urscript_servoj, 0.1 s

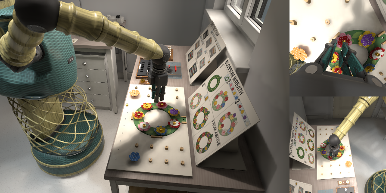R joints 131 27 38 103 -56 -58 12, 746 -146 73, 0 0 -100, 60 -80 0, 19. Torso joints 444. Camera 856 -939 694, -17 77 -61, 97 22 0
servoj([2.2803, 0.4770, 0.6646, 1.7950, -0.9791, -1.0082, 0.2013])
rq_move(212)
set_torso([0.444])

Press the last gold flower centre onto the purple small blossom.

servoj([2.3392, 0.5149, 0.6384, 1.9184, -1.0066, -0.9793, 0.2592])
